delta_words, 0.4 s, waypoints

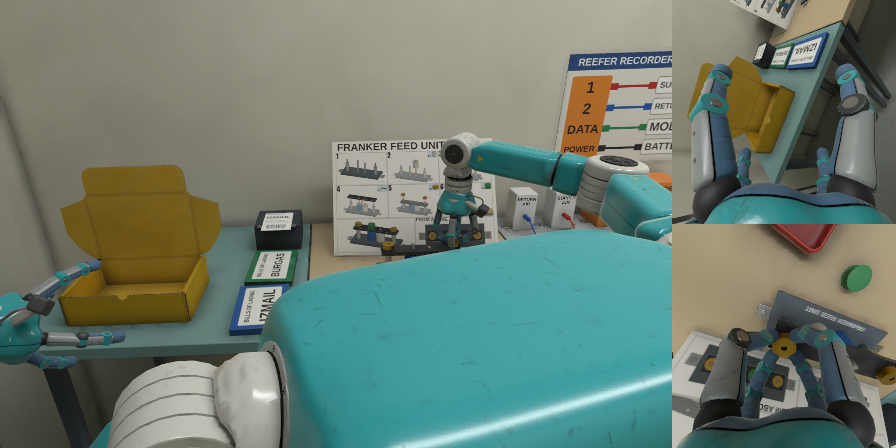R 261 453 934, 0 100 1, -92 0 40, 21, tips 0 -17 123, 17 0 123, 0 17 123, -17 0 123. L -366 349 517, 38 37 85, 87 19 -46, 126, tips 0 73 123, 73 0 123, 0 -73 123, -73 0 123. Base. Camera 532, -1 40 92, 100 3 0

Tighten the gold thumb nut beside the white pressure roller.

R right 0 tipaway 0 open 9t500496500i504500500m500505499r495500500 L right 0 tipaway 0 B500500500
